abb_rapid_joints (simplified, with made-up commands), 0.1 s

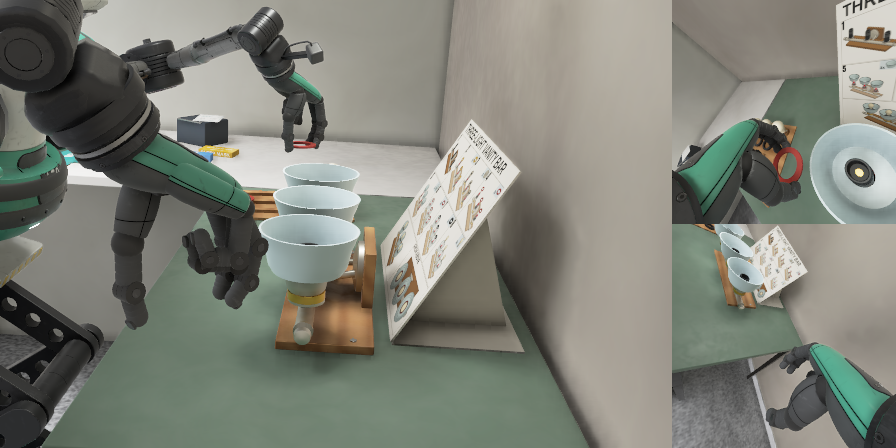R joints 111 100 -73 104 116 -83 -35, 424 -441 233, 1 -1 -100, 74 67 0, 62, tips 14 8 124, 23 85 125, 6 85 126, -10 40 66, -22 39 60. L joints 102 79 -69 126 63 -110 91, 465 361 195, 0 0 -100, -59 -81 0, 48, tips 14 -12 124, 24 -75 125, 7 -76 125, -10 -43 56, -22 -41 51. Torso joints 158. Base. Camera 534 -945 457, 0 95 -30, 100 2 6
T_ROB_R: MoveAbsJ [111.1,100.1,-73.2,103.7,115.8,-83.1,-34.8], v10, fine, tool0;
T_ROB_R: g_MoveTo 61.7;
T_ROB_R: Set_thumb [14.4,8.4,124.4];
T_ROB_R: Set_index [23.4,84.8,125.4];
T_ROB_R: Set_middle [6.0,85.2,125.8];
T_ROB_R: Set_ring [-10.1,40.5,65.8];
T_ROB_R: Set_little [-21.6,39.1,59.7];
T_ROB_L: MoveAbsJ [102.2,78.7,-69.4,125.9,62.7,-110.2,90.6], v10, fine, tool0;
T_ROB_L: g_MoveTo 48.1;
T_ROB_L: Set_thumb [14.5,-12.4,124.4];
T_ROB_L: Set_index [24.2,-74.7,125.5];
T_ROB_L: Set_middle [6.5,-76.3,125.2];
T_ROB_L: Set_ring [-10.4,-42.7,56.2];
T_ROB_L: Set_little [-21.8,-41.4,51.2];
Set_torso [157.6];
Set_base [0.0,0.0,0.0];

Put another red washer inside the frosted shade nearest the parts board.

T_ROB_R: MoveAbsJ [111.2,100.1,-73.0,103.6,115.9,-83.3,-34.7], v10, fine, tool0;
T_ROB_R: g_MoveTo 61.8;
T_ROB_R: Set_thumb [14.5,8.5,124.4];
T_ROB_R: Set_index [23.4,85.0,125.3];
T_ROB_R: Set_middle [6.0,85.4,125.8];
T_ROB_R: Set_ring [-10.2,40.8,65.2];
T_ROB_R: Set_little [-20.6,39.4,59.9];
T_ROB_L: MoveAbsJ [109.1,68.1,-74.4,121.4,64.1,-114.5,95.2], v500, fine, tool0;
T_ROB_L: g_MoveTo 33.4;
T_ROB_L: Set_thumb [16.6,-35.4,121.2];
T_ROB_L: Set_index [22.7,-63.1,123.3];
T_ROB_L: Set_middle [6.3,-65.9,122.7];
T_ROB_L: Set_ring [-10.1,-42.5,56.2];
T_ROB_L: Set_little [-21.2,-41.0,51.6];
Set_torso [156.3];
Set_base [-0.1,-0.2,0.0];
